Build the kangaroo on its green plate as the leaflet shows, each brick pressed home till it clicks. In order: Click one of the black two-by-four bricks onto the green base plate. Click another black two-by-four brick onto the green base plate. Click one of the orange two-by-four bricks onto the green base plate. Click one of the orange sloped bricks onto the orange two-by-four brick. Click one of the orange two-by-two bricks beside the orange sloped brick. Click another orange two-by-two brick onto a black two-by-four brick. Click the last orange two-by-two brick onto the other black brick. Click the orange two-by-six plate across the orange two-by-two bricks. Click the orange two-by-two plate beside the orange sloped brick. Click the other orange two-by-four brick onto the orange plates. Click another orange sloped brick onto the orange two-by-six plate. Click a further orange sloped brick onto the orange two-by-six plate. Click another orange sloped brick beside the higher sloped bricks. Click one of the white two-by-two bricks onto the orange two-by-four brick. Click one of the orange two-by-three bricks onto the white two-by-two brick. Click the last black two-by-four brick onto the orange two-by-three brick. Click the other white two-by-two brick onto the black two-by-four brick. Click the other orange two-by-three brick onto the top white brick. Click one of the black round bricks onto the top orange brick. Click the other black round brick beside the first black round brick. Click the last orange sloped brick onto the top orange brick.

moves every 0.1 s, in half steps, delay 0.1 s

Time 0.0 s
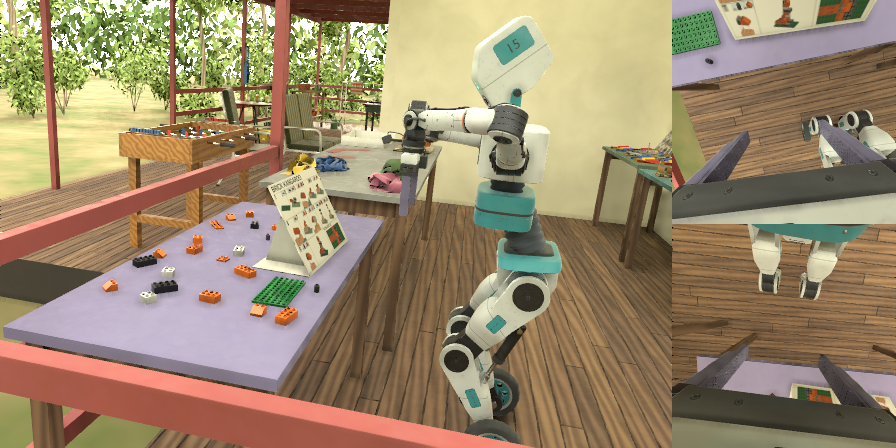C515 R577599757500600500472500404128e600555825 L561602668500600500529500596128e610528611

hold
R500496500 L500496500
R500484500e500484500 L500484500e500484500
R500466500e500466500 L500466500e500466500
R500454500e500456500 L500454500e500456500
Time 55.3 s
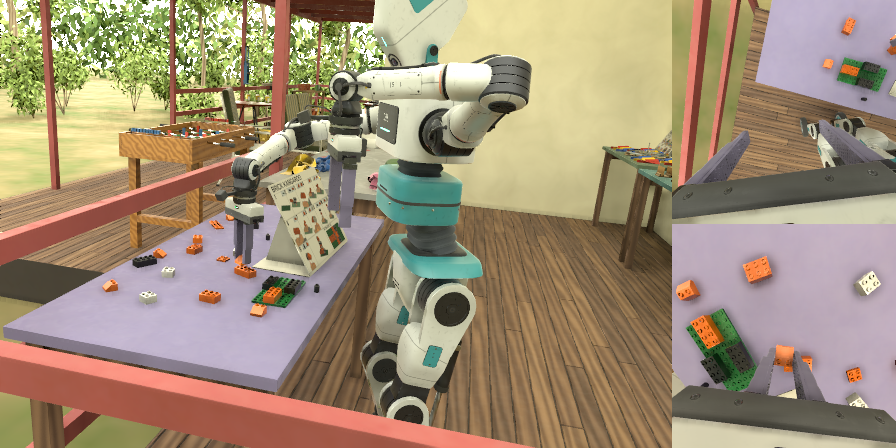C515 R444641638500600500429500571031e475554703 L506578540500600500484500599128e574504510

R576504401500448500500
R575508407500454500500
R570512416500460500500
R549518442498474500500
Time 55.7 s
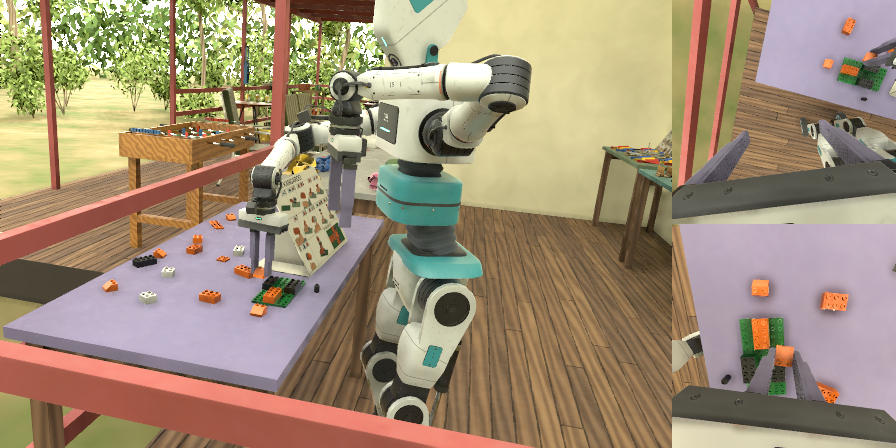C515 R460642616500600500407500538031e477556687 L506578540500600500484500599128e574504510

R527524467498486500500
R512518486498494500500
R503506497
hold
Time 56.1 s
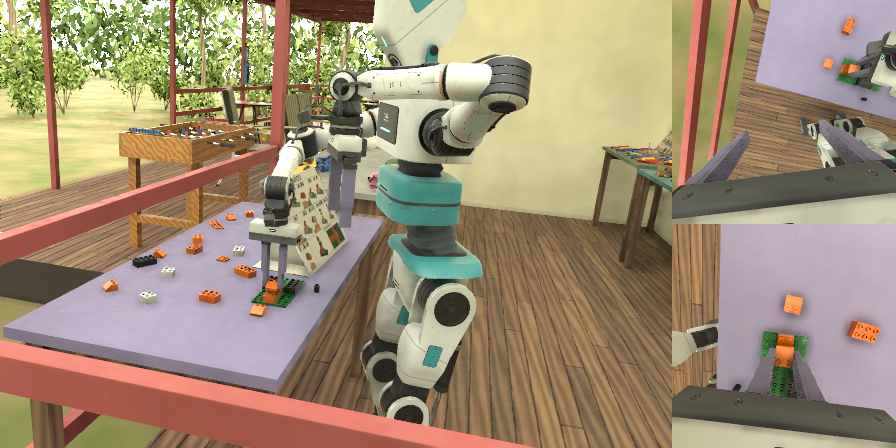C515 R468646608500600500403500524031e480558679 L506578540500600500484500599128e574504510

hold
R500502500502500500500
R500506502
R500506502502500500500
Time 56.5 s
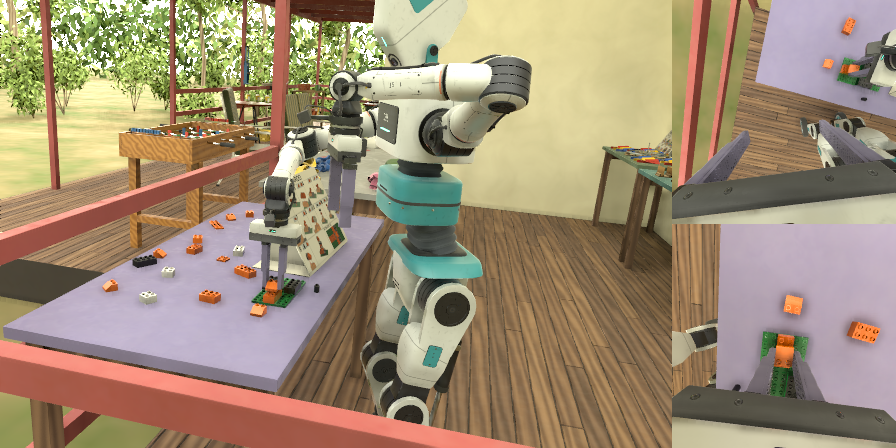C515 R468646608500600500403500524031e480558679 L506578540500600500484500599128e574504510

R500504500
R500504500
R500508500
R500510500
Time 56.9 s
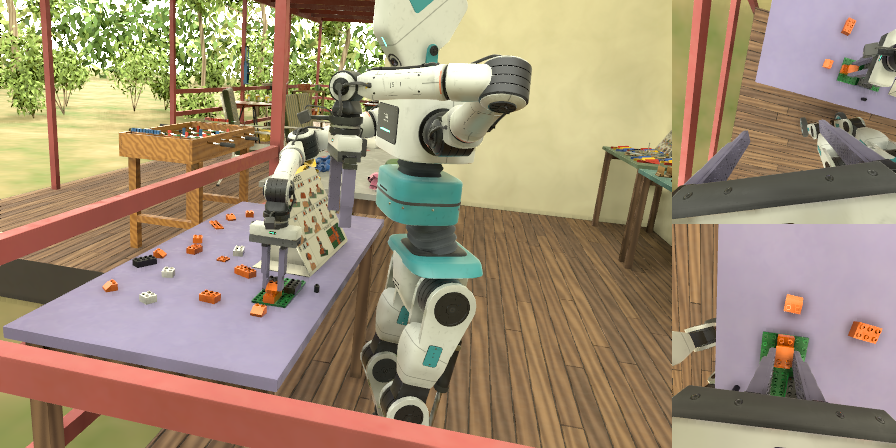C515 R468647608500600501403500524031e480559678 L506578540500600500484500599128e574504510

R500512500
R500518500
R500520500
hold
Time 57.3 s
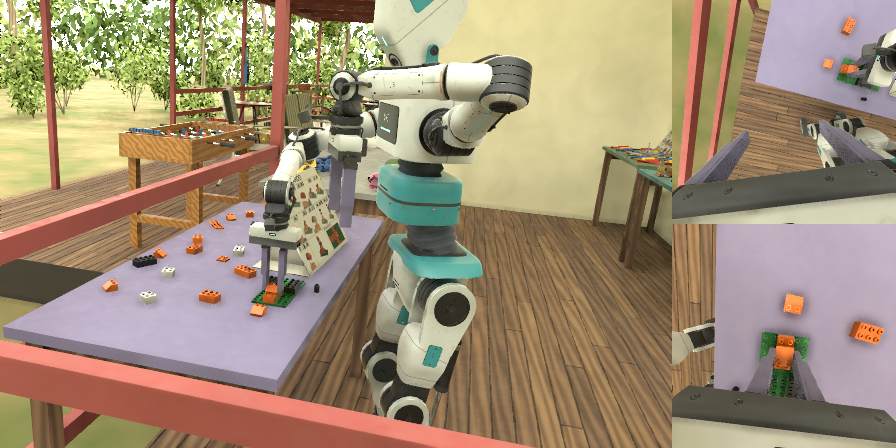C515 R468648608500600501403500524031e480559678 L506578541500600500484500599128e574504510

R500514500
R500508500
R500504500
R500502500
hold
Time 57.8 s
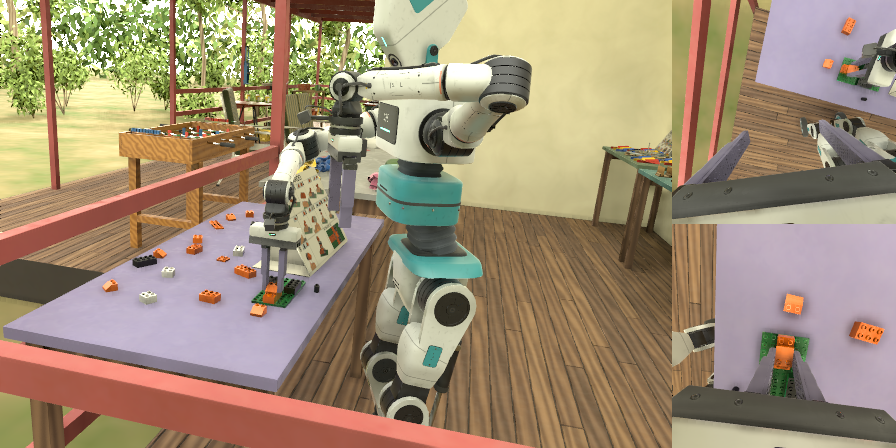C515 R468648608500600501403500524031e480559678 L506578540500600500484500599128e574504510

hold
R500502500500500500515
R500502500500500500509
hold
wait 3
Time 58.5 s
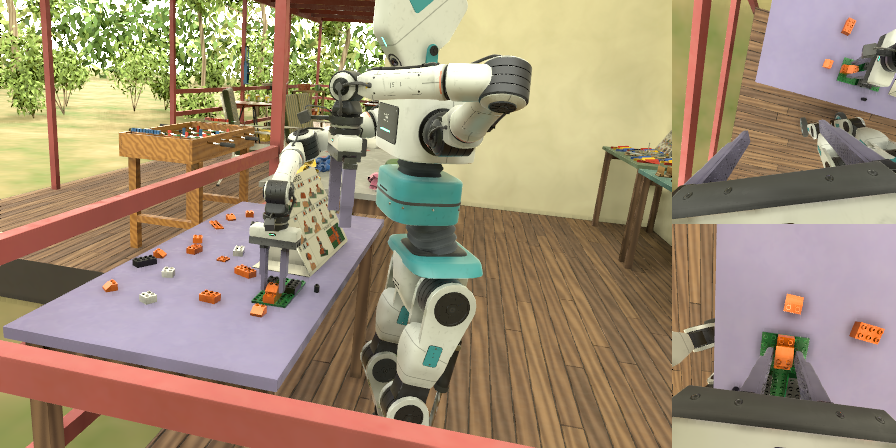C515 R468648608500600501403500524040e480559678 L506578540500600500484500599128e574504510

R500486500
R500462500
R502434509500508500500
R505408520502522500500
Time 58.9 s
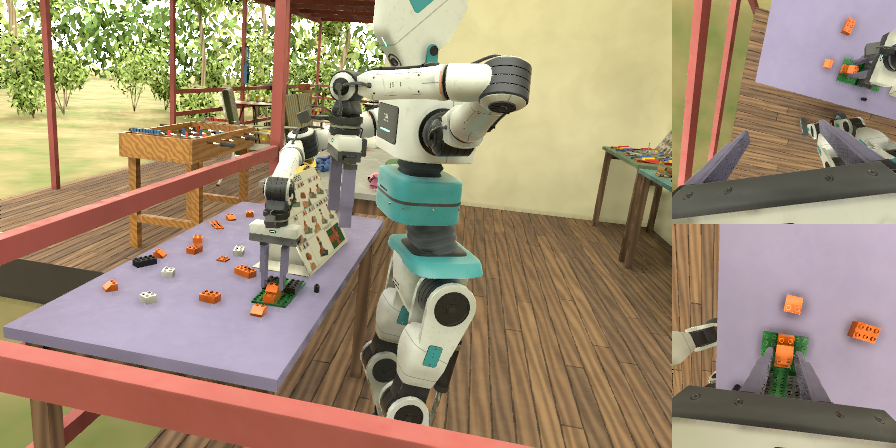C515 R468643608500600501403499525040e478555680 L506578540500600500484500599128e574504510

R511404548502534500500
R521418581502542499500
R525438605500548498513
R529452616501552496500
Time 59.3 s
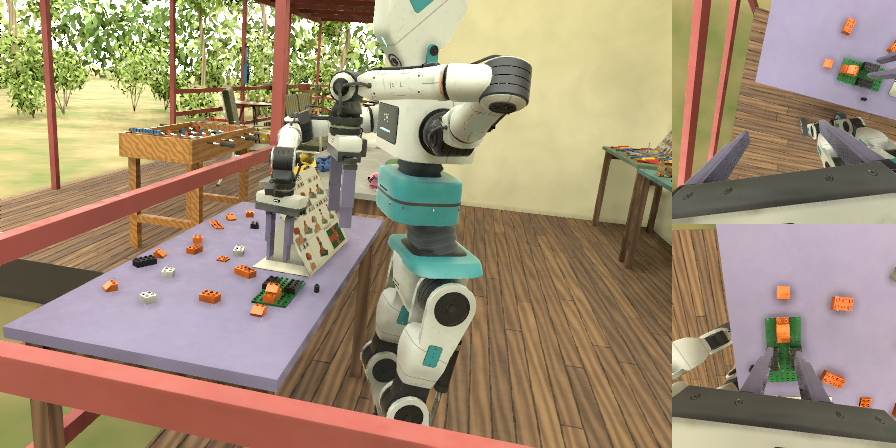C515 R470626618499600501411499546040e475548692 L506578540500600500484500599128e574504510

R532462621503554497500
R530464621503556497500
R531466623503560497500
R531466623503564497500
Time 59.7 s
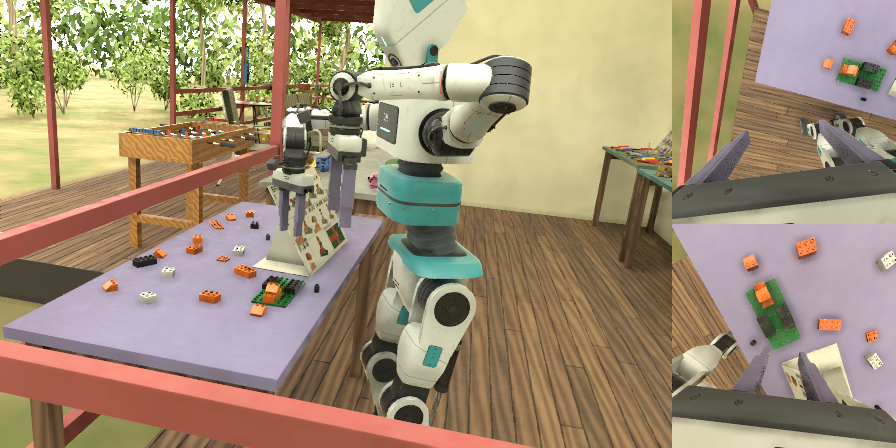C515 R477616643501600501436500577053e476544718 L506578540500600500484500599128e574504510

R532464621503564497500
R532464621503566495500
R532466621501568494500
R532466621501570496500e599474615
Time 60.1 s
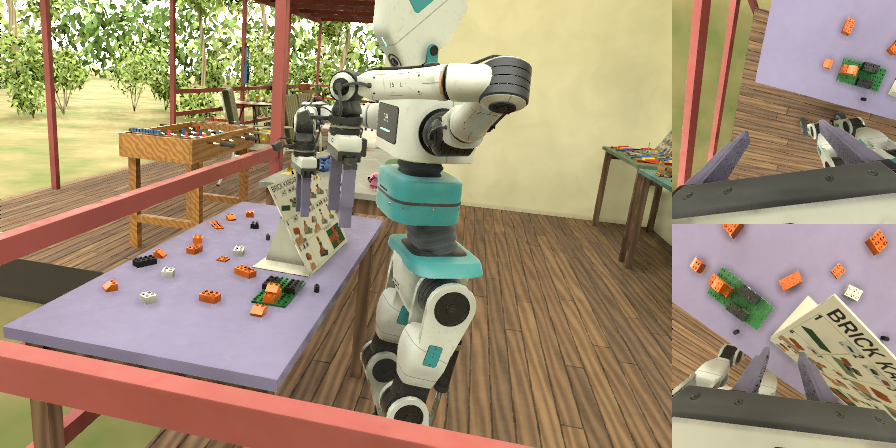C515 R483608669503600501479500598053e487540744 L506578540500600500484500599128e574504510

R532464621501572496500
R532464621501572494500
R530466621501572494500
R530466621501572496500
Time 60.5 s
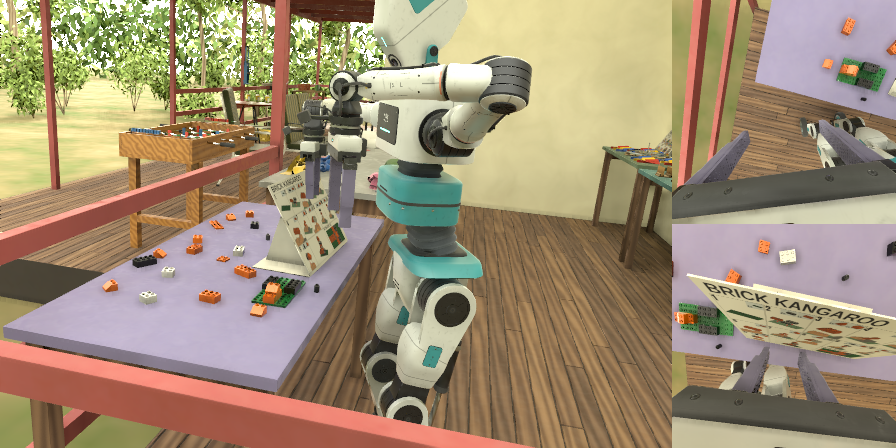C515 R491600699505600497537501593053e521535772 L506578540500600500484500599128e574504510

R530464619500572498500
R530464621501572496500
R530464621501574496500
R530464621499572498500e628508493
